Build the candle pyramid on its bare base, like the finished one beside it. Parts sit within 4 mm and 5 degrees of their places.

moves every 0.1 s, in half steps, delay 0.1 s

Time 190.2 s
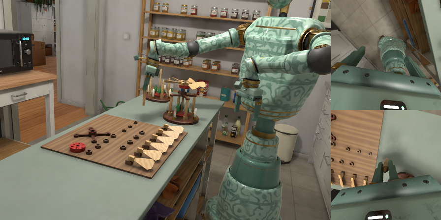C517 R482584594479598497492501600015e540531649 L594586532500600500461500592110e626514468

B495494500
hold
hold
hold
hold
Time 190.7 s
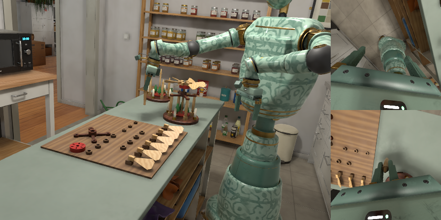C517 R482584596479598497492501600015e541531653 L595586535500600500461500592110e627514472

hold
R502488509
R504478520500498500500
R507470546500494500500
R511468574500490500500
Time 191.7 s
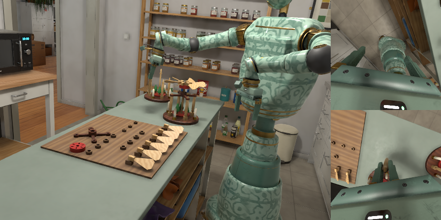C517 R486573624479598495481501598015e545528679 L595586535500600500461500592110e628514472

R510472614500488500500
R507472615502490499500
R506472612502490499500
R504472612501490498500
R503472614501490498500
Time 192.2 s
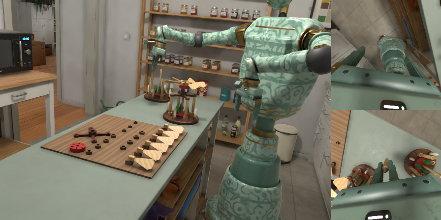C517 R488566653480598493471501596015e555521700 L595586535500600500461500592110e628514472

R503474614500490500500
R503480614502488501500
R503488614502486501500
R507494615502484499500
R510506614502482499500
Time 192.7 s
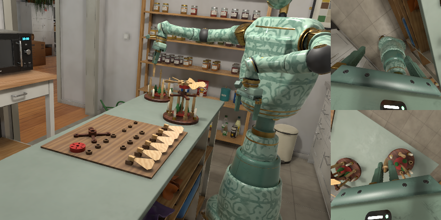C517 R489561683480598491461500592015e566513713 L595586535500600500461500592110e628514472

R513520610500478500500
R515540603500472500500
R517554597502470501500
R516572584502470501500
R516582572500472500500
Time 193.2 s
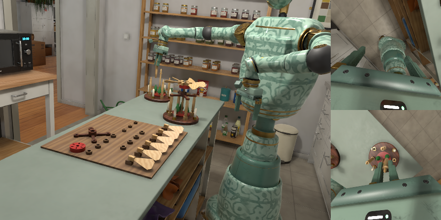C517 R492570710483598487441500581015e573509719 L595586535500600500461500592110e628514472

R512588552500478500500
R508584536502486501500
R505566518502492501500
R502542507
R502518501
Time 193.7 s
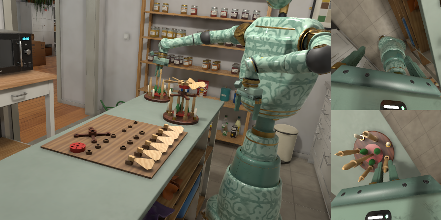C517 R495591720485598485430500571015e572515717 L595586535500600500461500592110e628514472

R502506499
hold
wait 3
R500498500
R498498499
hold
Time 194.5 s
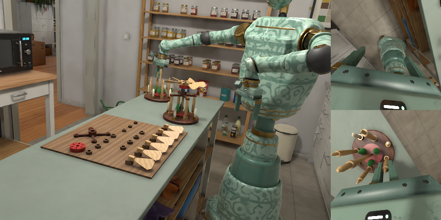C517 R495592720485598485430500572015e571517717 L595586535500600500461500592110e627514472

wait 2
R502500499
R504502499
R504506499498500501500
R502510499
R500510500500500500500
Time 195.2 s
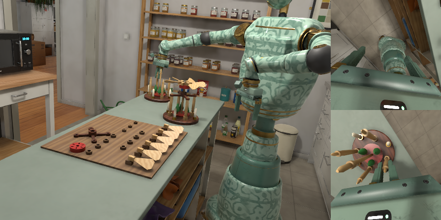C517 R495593720485598485430500572015e571517717 L595586535500600500461500592110e627514472

R500510500
R502510501
R502512501
R502512501
R500512500
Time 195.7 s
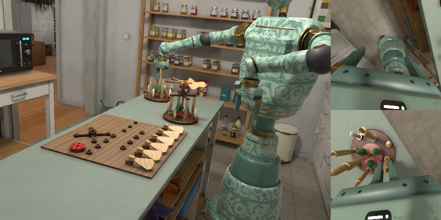C517 R495596720485598485430500572015e571518716 L595586535500600500461500592110e627514472

R501510498
R501508498
R500506500
hold
hold
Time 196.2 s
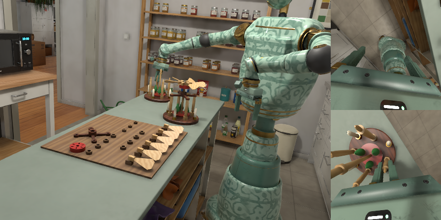C517 R495599720485598485430500572015e570520715 L595586535500600500461500592110e627514472

hold
R502498501500500500508
hold
hold
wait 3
R500492500
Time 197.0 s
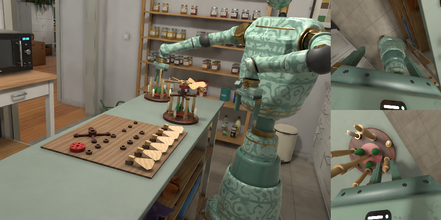C517 R495599720485598485430500572023e570520715 L595586535500600500461500592110e627514472

R500480500
R501462498
R502442499
R502426501
R502418501
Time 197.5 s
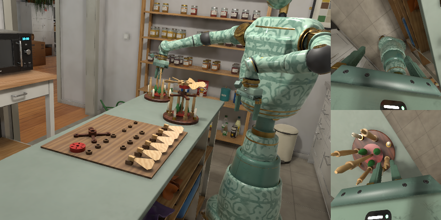C517 R495592720485598485430500572023e572516717 L595586535500600500461500592110e627514472

R500414500
R500412500
R502426501
R502448499
R500470500
